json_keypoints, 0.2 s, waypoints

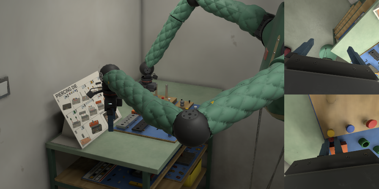R 663 -683 36, 0 0 -100, -91 42 0, 16. L 814 91 247, 0 0 -100, 0 -100 0, 110. Base. Camera 682 1642 960, 0 -94 -35, -100 0 0
{"right": {"points": [663.1, -683.4, 155.9, 679.4, -691.0, 35.9, 646.5, -675.6, 35.9]}, "left": {"points": [814.7, 90.6, 367.2, 814.5, 25.9, 247.0, 814.5, 155.9, 247.3]}, "base": [0.0, 0.0, 0.000]}

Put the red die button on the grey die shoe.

{"right": {"points": [662.5, -683.3, 157.0, 671.2, -687.5, 37.0, 653.1, -679.0, 37.1]}, "left": {"points": [814.6, 90.4, 367.0, 814.5, 25.8, 246.8, 814.5, 155.8, 247.2]}, "base": [0.0, 0.1, 0.000]}
